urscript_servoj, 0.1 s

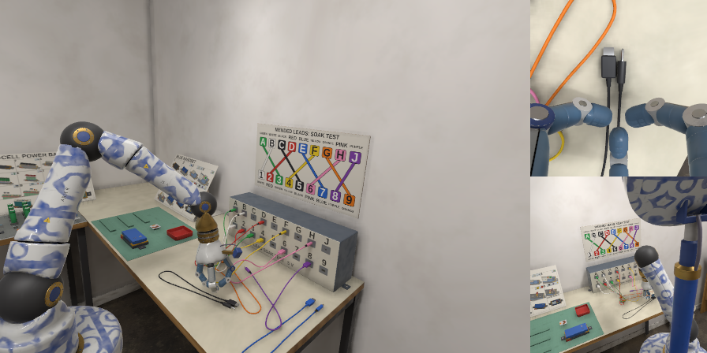R joints -42 27 -61 117 17 45 164, 454 -105 43, 4 -21 -98, -98 17 -8, 14, tips 0 -16 133, 13 8 132, -13 8 133. Torso joints 426. Base. Camera 30 -677 561, 70 67 -24, 70 -71 6
servoj([-0.7369, 0.4646, -1.0562, 2.0455, 0.2934, 0.7796, 2.8657])
rq_move(229)
set_thumb([0.000, -0.016, 0.133])
set_index([0.013, 0.008, 0.132])
set_middle([-0.013, 0.008, 0.133])
set_torso([0.426])
set_base([0.000, 0.000, 0.0000])

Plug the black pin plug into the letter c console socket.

servoj([-0.7386, 0.4669, -1.0637, 2.0482, 0.2992, 0.7796, 2.8594])
rq_move(228)
set_middle([-0.012, 0.008, 0.132])
set_base([0.000, 0.000, -0.0002])
